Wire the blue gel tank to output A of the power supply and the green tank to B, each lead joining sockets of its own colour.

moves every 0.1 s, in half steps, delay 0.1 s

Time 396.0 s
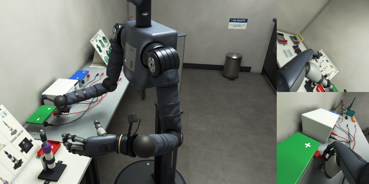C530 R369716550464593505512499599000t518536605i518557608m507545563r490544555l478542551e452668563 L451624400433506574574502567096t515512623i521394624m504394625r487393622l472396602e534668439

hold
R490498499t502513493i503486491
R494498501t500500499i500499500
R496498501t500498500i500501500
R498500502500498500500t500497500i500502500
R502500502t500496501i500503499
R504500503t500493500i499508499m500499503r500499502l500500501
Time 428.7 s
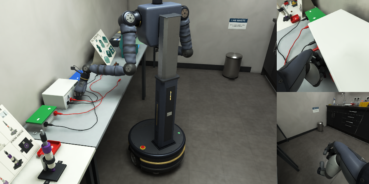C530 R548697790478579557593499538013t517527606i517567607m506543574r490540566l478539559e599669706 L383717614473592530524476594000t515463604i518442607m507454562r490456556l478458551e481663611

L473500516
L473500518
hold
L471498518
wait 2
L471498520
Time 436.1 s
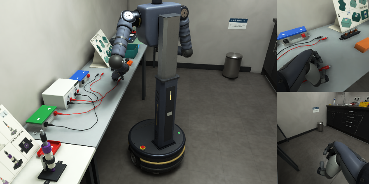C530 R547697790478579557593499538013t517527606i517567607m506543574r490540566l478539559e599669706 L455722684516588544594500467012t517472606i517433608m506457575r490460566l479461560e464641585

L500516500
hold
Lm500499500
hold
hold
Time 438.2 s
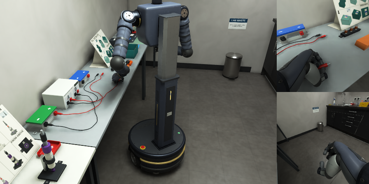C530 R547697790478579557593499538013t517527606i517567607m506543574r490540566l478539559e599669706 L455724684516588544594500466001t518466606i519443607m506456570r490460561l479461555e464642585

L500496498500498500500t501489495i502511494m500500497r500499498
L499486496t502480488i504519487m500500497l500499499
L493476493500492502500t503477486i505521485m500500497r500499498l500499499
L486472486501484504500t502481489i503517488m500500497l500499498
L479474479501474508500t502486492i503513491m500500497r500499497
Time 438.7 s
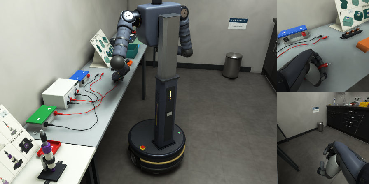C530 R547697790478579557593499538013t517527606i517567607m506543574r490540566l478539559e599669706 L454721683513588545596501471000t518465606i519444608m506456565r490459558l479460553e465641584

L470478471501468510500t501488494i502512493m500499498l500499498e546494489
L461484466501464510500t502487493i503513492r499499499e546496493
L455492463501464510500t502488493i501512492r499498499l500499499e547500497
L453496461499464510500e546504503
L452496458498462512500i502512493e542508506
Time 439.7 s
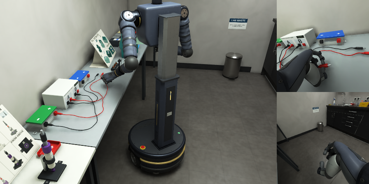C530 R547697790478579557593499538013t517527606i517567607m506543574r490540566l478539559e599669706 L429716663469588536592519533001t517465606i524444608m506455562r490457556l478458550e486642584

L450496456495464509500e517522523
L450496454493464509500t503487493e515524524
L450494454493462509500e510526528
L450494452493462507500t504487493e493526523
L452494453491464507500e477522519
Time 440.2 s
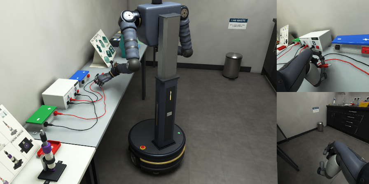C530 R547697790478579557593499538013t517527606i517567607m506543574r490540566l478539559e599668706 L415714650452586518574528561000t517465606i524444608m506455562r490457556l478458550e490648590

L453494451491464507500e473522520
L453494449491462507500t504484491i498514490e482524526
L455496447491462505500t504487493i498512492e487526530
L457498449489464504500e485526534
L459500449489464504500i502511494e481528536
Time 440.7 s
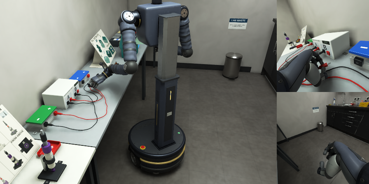C530 R547697790478579557593499538013t517527606i517567607m506543574r490540566l478539559e599669706 L402713635446584494548537579001t519465606i519444607m506455562r490457556l478458550e485654596

L461502448490464502500e478528537
L464508454490466502500e476526539
L471512463492470503500i502511493e472524538
L479512477494476501500
L486512488496484499500
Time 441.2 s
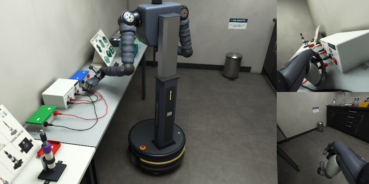C530 R547697790478579557593499538013t517527606i517567607m506543574r490540566l478539559e599669706 L393715623449581470522545586001t520465606i520444608m506455562r490457556l478458550e479660606

L490510497496492499500
hold
hold
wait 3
L500500498
hold
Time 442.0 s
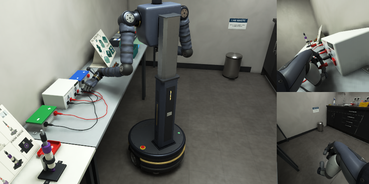C530 R547697790478579557593499538013t517527606i517567607m506543574r490540566l478539559e599669706 L392716622451580466517547587001t520465606i520444608m506455562r490457556l478458550e476663610

hold
hold
L498500500499498496500t500488494i501512492
L496500501499498492500
L494498501498500488500
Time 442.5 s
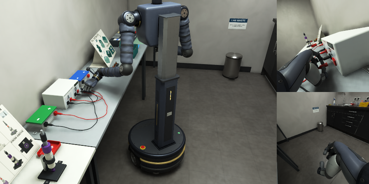C530 R547697790478579557593499538013t517527606i517567607m506543574r490540566l478539559e599669706 L392716621453581465518547586001t520465606i522444608m506455562r490457556l478458550e476663610

L492498501498500486500
L490498502t503488493i498512491
L488500502499500496500
L488500502
L488500502i502511494
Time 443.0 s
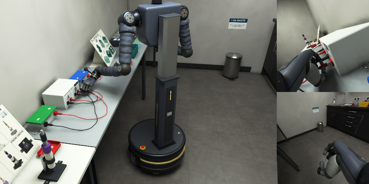C530 R547697790478579557593499538013t517527606i517567607m506543574r490540566l478539559e599669706 L389716622460584464521547586001t520465606i519444607m506455562r490457556l478458550e473663611

L492498501
Lt502486493i503512493
Lt502484491i503515490
Lt503481489i504517488
Lt503477486i505520485
L492500503t504475483i506522482
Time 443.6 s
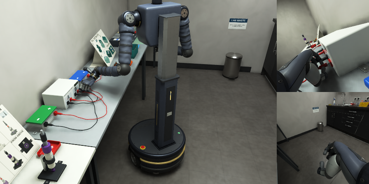C530 R547697790478579557593499538013t517527606i517567607m506543574r490540566l478539559e599669706 L388716622460584464521547586000t519465606i519444607m506455562r490457556l478458550e472663611

L487500504t504474482i506523481
L485500506
L487500506
L485500506
L481500507
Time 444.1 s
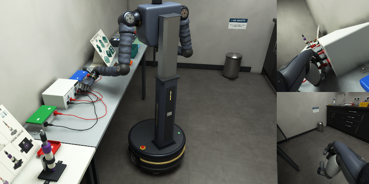C530 R547697790478579557593499538013t517527606i517567607m506543574r490540566l478539559e599669706 L387717622460584464521547586000t519464605i519444608m506455562r490457556l478458550e470664613

L478500509
L478500511
L480502509
Lt503476483
hold
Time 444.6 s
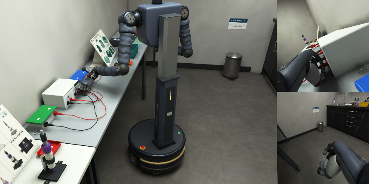C530 R548697790478579557593499538013t517527606i517567607m506543574r490540566l478539559e599669706 L386717623460584463521547586000t518464605i519443608m506455562r490457556l478458550e469664614

hold
L487500504t502481488i504520487
L492498503t501493496i502508496
L494498501t500501500i500499500
L494498499t500502500i499498500
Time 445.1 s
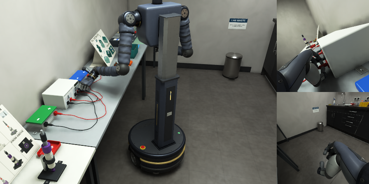C530 R548697790478579557593499538013t517527606i517567607m506543574r490540566l478539559e599669706 L386716623460584464521547586000t518464605i519443608m506455562r490457556l478458550e469664613

Lt500504501i499498499
L499500496500500500500t501504501i500497499
L503500496t500509502i499492500m500501505r500502504l500502504
R500500500 Lt500506501i499494500m500501506l500501503
Lt499503500m500500506r500502507l501502505
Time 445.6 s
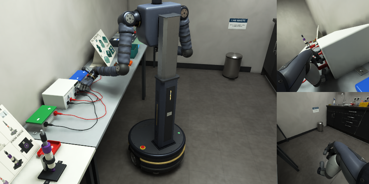C530 R547697790478579557593499538013t517527606i517567607m506543574r490540566l478539559e599669706 L385716622459584464521547586013t518474607i517434608m506456566r490459559l478459553e470664613

Lt500499499i500499500m500500506r500500504l501501502
Lm500500505r500500502l500500502
Lm500500504r500500502l500500502
L503494505500502500500m500500502
L508486511500504500500r500500502
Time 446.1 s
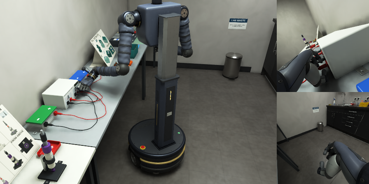C530 R547697790478579557593499538013t517527606i517567607m506543574r490540566l478539559e599669706 L385716623459584464522547586013t517473606i517433608m506456574r490459564l478460557e470664613

L519480523502510498500r500500502l501500502e511492481
L529478539507520495500
L534480558507528493500
L539486577507534491500
R502500500 L539490591507536491500
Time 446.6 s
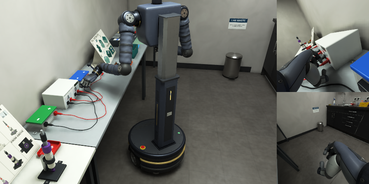C530 R547697790478579557593499538013t517527606i517567607m506543574r490540566l478539559e599669706 L392711633458587475537542583013t517473606i517433608m506456574r490459566l479460559e474662608

L534492596507538491500e503498496
L530494595508538489500e494498499
L528496595506538487500e489502504
L526496599506538489500e484506512
L522494600506538489500e479508517
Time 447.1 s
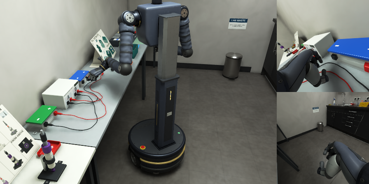C530 R547697790478579557593499538013t517527606i517567607m506543574r490540566l478539559e599669706 L401710659462592494567532566013t517473606i517433608m506456574r490459566l479460559e475662608

L518492600504538486500e475506521
L516494599502540484500e468506522
L513494601502544484500e462506523
L509492600502548484500e454504524
L502492595500550484500e448500523
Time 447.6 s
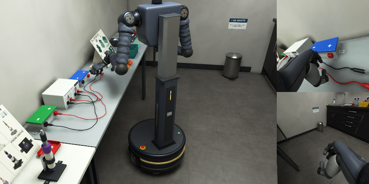C530 R547697790478579557593499538013t517527606i517567607m506543574r490540566l478539559e599668706 L406708687474596509591521537013t517473606i517433608m506456574r490459566l479460559e467664614

L498494585498550484500e442494520
L492498570497550481500
L484502554496550483500
L481508534494548485500
L482516513494542487500
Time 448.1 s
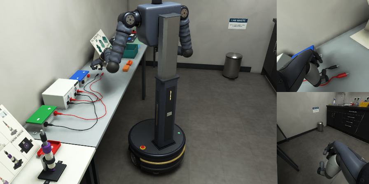C530 R547697790478579557593499538013t517527606i517567607m506543574r490540566l478539559e599668706 L405708707495599513599506492013t517473606i517433608m506456574r490459566l479460559e452662619

L484520500495528491500
L489524492499514496500
L495520493500506498500
hold
hold
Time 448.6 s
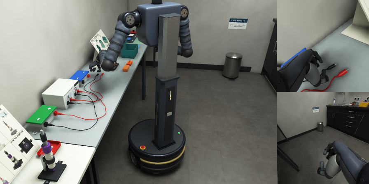C530 R547697790478579557593499538013t517527606i517567607m506543574r490540566l478539559e599668706 L402713706503599510596500473013t517473606i517433608m506456574r490459566l479460559e444657616

hold
L503512507
L506526515
L507540519
L506548517e509514524
L502542510e506510517
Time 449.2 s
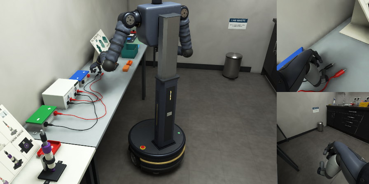C530 R547697790478579557593499538013t517527606i517567607m506543574r490540566l478539559e599668706 L403718709503599510596500473013t517473606i517433608m506456574r490459566l479460559e446659619

L501530504e505506509
L502514500
hold
hold
hold
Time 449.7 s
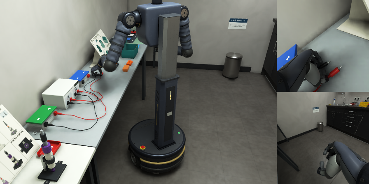C530 R547697790478579557593499538013t517527606i517567607m506543574r490540566l478539559e599669706 L403724710502599510596500473013t518472606i517433607m506456574r490459566l479460559e446661622

hold
Lt500500501
Lt500496501i500504501
Li500505500
Lt500496500i501505500
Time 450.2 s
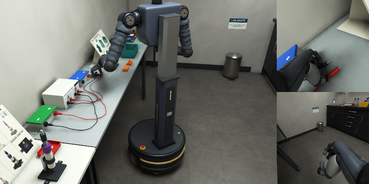C530 R547697790478579557593499538013t517527606i517567607m506543574r490540566l478539559e599669706 L403724710503599510596500473011t518472606i517434608m506456574r490459566l479460559e446661622

L498504500i501505500
Lt500498500i501505500
Lt500498500i500505500
Lt500497500i500505500
Lt500500499i500501500
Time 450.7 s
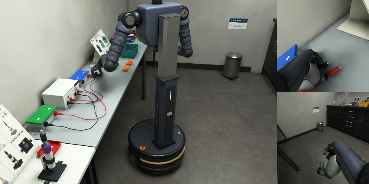C530 R547697790478579557593499538013t517527606i517567607m506543574r490540566l478539559e599669706 L403724711503599510596500473003t518468606i518442608m506456574r490459566l479460559e446661622

Lt500497498i500503498m500500499r500500499l500500499
Lt500495498i501505498m500500497r500500497l500500497
Li501505498
Lm500500497r500500497l501499498
Lm500500497r500500497l501499498
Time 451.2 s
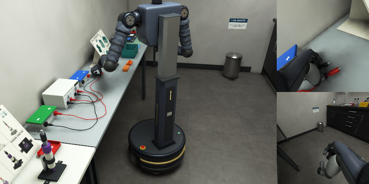C530 R547697790478579557593499538013t517527606i517567607m506543574r490540566l478539559e599669706 L403724711502599510596500473002t518466606i519443607m506456571r490459563l479460557e446661622

Lm500500497l501499498
Lm500500497r500500497l500500498
L500500498t501493497i501508497m500500497l500500498
L502490498500498498500t502485492i503515491r500499498
L502480498498496498500t503476484i505523483m500499498
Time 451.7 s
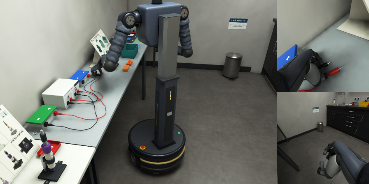C530 R547697790478579557593499538013t517527606i517567607m506543574r490540566l478539559e599669706 L403724710502599510596500473001t518466606i519443608m506456566r490459559l479459554e446661622

L506468499498488498500t504473481i506525480m500499498r500499498l500499499
L512462498499480496500
L520464491497470492500m500500499r500499498l500499499
L524470485498466490500t504474483m500500499l500500499
L525478479498464490500
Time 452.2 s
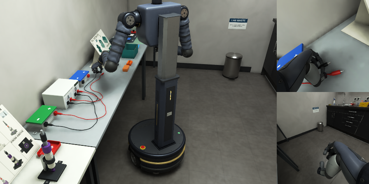C530 R547697790478579557593499538013t517527606i517567607m506543574r490540566l478539559e599669706 L406717709505599510599496488000t517464605i519444607m506455564r490458557l478458552e449662623

L526486474498462488500
L525492469500462488500e530510504
L521496465500462488500
L518498460499462490500
L516500458502464488500
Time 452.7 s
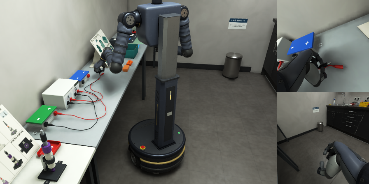C530 R547697790478579557593499538013t517527606i517567607m506543574r490540566l478539559e599668706 L413713702512598512596485522000t516464605i519444608m506455563r490458556l478459551e457666625

L513502455504464488500
L509502451503462490500
L506500448503462490500
L502500448504462488500e527500484
L498500445506462489500
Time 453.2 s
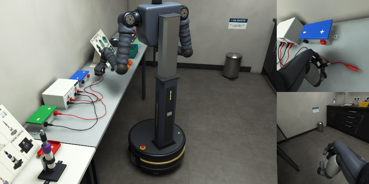C530 R547697790478579557593499538013t517527606i517567607m506543574r490540566l478539559e599668706 L416713690516597521581475553000t516464605i519444608m506455563r490458556l478459551e467667622

L494500443505464491500
L491500440505464493500
L487498439507462493500e512492473
L483496437507462493500e499486465
L475494436507464493500e502488474
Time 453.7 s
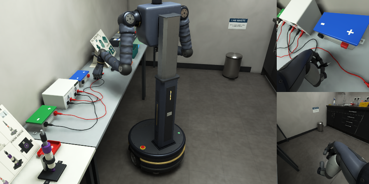C530 R547697790478579557593499538013t517527606i517567607m506543574r490540566l478539559e599669706 L414713675515593532556465575000t516464605i519444608m506455563r490458556l478459551e474666617

L471496439509464493500e510494487
L470498443509464493500e509498493
R500500500 L469500451509466495500e496496489
L469502461507470497500e484492484
L475508476504480499500e485494490
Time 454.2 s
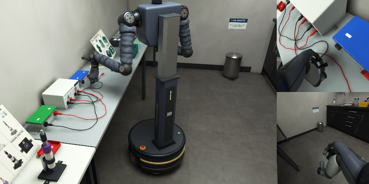C530 R547697790478579557593499538013t517527606i517567607m506543574r490540566l478539559e599669706 L406712659507589545524455586000t516464605i519444608m506455563r490458556l478459551e473663611

L481512489502490498500
L490510497502494500500
hold
L502500500500500500500
hold
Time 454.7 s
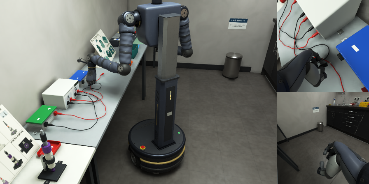C530 R547697790478579557593499538013t517527606i517567607m506543574r490540566l478539559e599669706 L402714656504588547517453587000t516464605i519444608m506455563r490458556l478459551e472663612

hold
L493502503500496500500
L489504506500490500500
L485506508498484498500
L482510510498482498500
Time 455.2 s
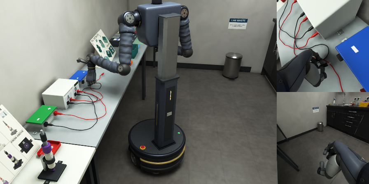C530 R547697790478579557593499538013t517527606i517567607m506543574r490540566l478539559e599669706 L401714657503588547514453587000t516464605i519444608m506455563r490458556l478459551e472664613

L476508509500486498500
L477504507500490498500
L479500505
L483500504
L486500502
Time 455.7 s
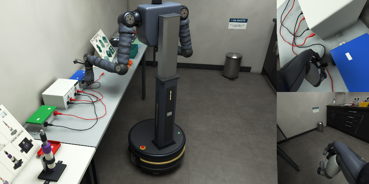C530 R547697790478579557593499538013t517527606i517567607m506543574r490540566l478539559e599669706 L396716659499588547503453588000t516464605i519444608m506455563r490458556l478459551e467666619

L487500504
L492498503
L496500501
hold
hold
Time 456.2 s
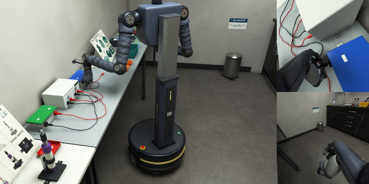C530 R547697790478579557593499538013t517527606i517567607m506543574r490540566l478539559e599669706 L393716660499588547503453588000t516464605i519444608m506455563r490458556l478459551e465666620

L494500501
L492498503t507474482r499499499
L489498504
L487498506
L485498508
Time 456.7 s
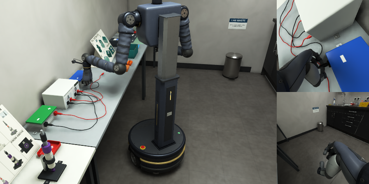C530 R547697790478579557593499538013t517527606i517567607m506543574r490540566l478539559e599669706 L392716660499588547503453588000t516464605i519444608m506455563r490457556l478459551e464666620

L483498508
L483498508
L482498510
hold
hold
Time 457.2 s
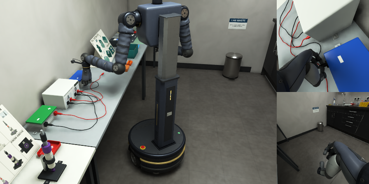C530 R548697790478579557593499538013t517527606i517567607m506543574r490540566l478539559e599669706 L391715660499588547502453588000t516463604i518443608m506455563r489457556l478459551e462666622

L485498508500502502500t506476483
hold
Lt505481489i505521486
L489498504t502493497i502509496
L492500503t500501500i500501500
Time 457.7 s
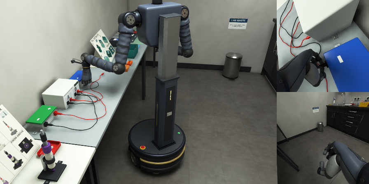C530 R548697790478579557593499538013t517527606i517567607m506543574r490540566l478539559e599669706 L391715660499589546503454589000t515463604i518443608m506455563r489457556l478459551e462666622

L496502501t501502500i500499499
L498502500t501504501i499498499
L502502498t501505501i500497499
R500500500 L505502495t501509501i499492499m500501505r500502504l500501502
Lt501506501i499494499m500502507r500501504l501502505
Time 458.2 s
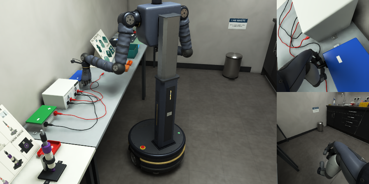C530 R547697790478579557593499538013t517527606i517567607m506543574r490540566l478539559e599669706 L390716660499589546504454589006t515468605i518438608m506455563r489457556l478459551e462666621

Lt502503501m500501507r500502507l501501504
Lm500500506r500500504
Lr500499503l500500502
L500498500r500500502
L506486501500502500500m500500501r500500502l500500502e499496490
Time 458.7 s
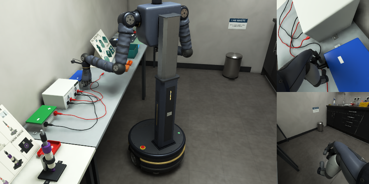C530 R547697790478579557593499538013t517527606i517567607m506543574r490540566l478539559e599669706 L391716660499589546504454589013t517473606i517433607m506457573r490459563l478460556e463666621

L514474502500506502500
L531464511497516506500r500500501l501500502
L549458521493526507500r500501501
L568454534492536511500
L580454546494542513500r500501501l500501501e529490468
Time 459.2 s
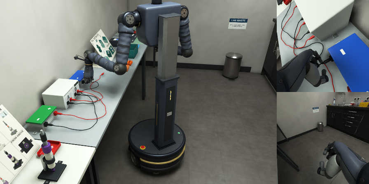C530 R547697790478579557593499538013t517527606i517567607m506543574r490540566l478539559e599669706 L397709662501590544515456589013t517473606i517433607m506457574r490459565l479460559e465665617

L585458555494546515500e523488469
L584464561494548515500e512490475
L579470564496550516500e503490480
L571474565497550518500e494492485
L559480563499552518500
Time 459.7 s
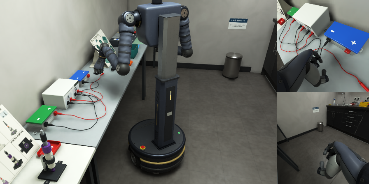C530 R547697790478579557593499538013t517527606i517567607m506543574r490540566l478539559e599669706 L419698676505593537556467576013t517473606i517433607m506457574r490460566l478461560e470662610

L549488562501552518500
L536494560503552519500
L524500558506554517500
L510506554508554517500e456482483
L498514552510552518500e448476480
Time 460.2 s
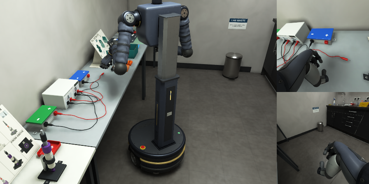C530 R547697790478579557593499538013t517527606i517567607m506543574r490540566l478539559e599669706 L431695693506593535590480539013t517473606i517433607m506457574r490460566l478461560e465660607

L483520548512552516500
L467526546512552514500
L451536543514552514500
L440544540516552513500
L437548531515544510500e430460496
